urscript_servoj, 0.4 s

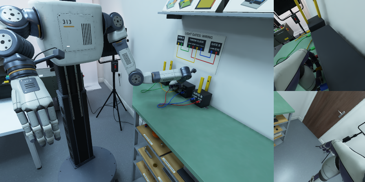R joints 40 65 -41 136 -135 84 -122, 455 -255 261, 0 0 -100, 100 0 0, 96, tips 15 -12 123, 21 106 124, 4 106 125, -13 107 122, -28 104 102. L joints 17 14 49 78 -42 -102 115, 295 649 30, 9 24 -97, 98 -21 4, 0, tips 15 -37 105, 19 -58 108, 6 -45 63, -10 -42 56, -22 -41 51. Torso joints 843. Base. Camera 860 -307 546, -65 61 -45, 67 74 5
servoj([0.6910, 1.1382, -0.7239, 2.3672, -2.3480, 1.4735, -2.1308]) # right
rq_move(0) # right
set_thumb([0.015, -0.012, 0.123]) # right
set_index([0.021, 0.106, 0.124]) # right
set_middle([0.004, 0.106, 0.125]) # right
set_ring([-0.013, 0.107, 0.122]) # right
set_little([-0.028, 0.104, 0.102]) # right
servoj([0.2941, 0.2421, 0.8618, 1.3596, -0.7302, -1.7779, 2.0030]) # left
rq_move(255) # left
set_thumb([0.015, -0.037, 0.105]) # left
set_index([0.019, -0.058, 0.108]) # left
set_middle([0.006, -0.045, 0.063]) # left
set_ring([-0.010, -0.042, 0.056]) # left
set_little([-0.022, -0.041, 0.051]) # left
set_torso([0.843])
set_base([0.000, 0.000, 0.0000])

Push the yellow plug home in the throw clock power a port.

servoj([0.6941, 1.1329, -0.7258, 2.3661, -2.3496, 1.4790, -2.1310]) # right
servoj([0.2903, 0.2345, 0.8615, 1.3735, -0.7342, -1.7769, 2.0024]) # left
set_thumb([0.018, -0.045, 0.101]) # left
set_index([0.020, -0.048, 0.103]) # left
set_middle([0.006, -0.044, 0.063]) # left
set_ring([-0.010, -0.043, 0.056]) # left
set_little([-0.021, -0.041, 0.051]) # left
set_base([0.000, 0.000, 0.0003])
